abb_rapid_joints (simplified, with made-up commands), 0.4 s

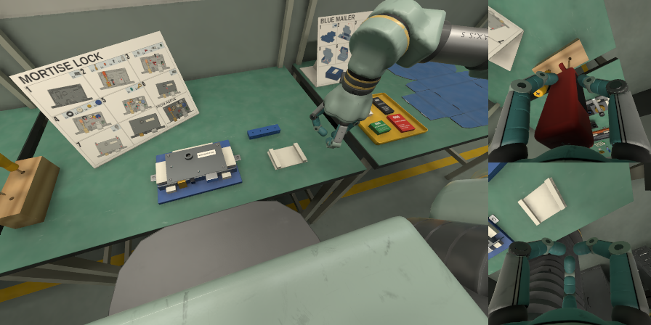R joints 116 71 -106 131 -114 111 -7, 347 -328 169, 0 0 -100, -86 -50 0, 15, tips 0 -15 132, 14 8 132, -13 8 133. L joints 109 68 -92 81 -135 134 143, 469 508 232, 1 -1 -100, -100 1 -1, 39, tips 0 22 145, 24 -15 146, -27 -17 146. Torso joints 313. Base. Camera 94 -20 536, 54 -17 -82, -29 -96 0
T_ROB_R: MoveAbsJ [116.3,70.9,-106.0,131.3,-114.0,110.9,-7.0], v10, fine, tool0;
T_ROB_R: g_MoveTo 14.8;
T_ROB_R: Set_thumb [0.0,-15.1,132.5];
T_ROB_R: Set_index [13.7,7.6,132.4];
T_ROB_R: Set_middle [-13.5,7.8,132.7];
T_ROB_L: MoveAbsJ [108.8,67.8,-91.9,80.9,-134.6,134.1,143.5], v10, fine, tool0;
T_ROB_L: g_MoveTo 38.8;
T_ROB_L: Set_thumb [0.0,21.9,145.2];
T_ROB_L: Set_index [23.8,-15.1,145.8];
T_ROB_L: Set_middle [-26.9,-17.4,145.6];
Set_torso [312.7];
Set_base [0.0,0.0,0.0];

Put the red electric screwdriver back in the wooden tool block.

T_ROB_R: g_MoveTo 15.1;
T_ROB_R: Set_thumb [0.0,-14.9,132.5];
T_ROB_R: Set_index [13.9,7.7,132.6];
T_ROB_R: Set_middle [-13.6,7.9,132.6];
T_ROB_L: MoveAbsJ [106.7,68.7,-90.8,82.4,-133.8,132.1,145.3], v30, fine, tool0;
T_ROB_L: g_MoveTo 23.5;
T_ROB_L: Set_thumb [-1.0,8.9,139.1];
T_ROB_L: Set_index [-19.1,-1.9,117.7];
T_ROB_L: Set_middle [16.2,-3.4,119.6];
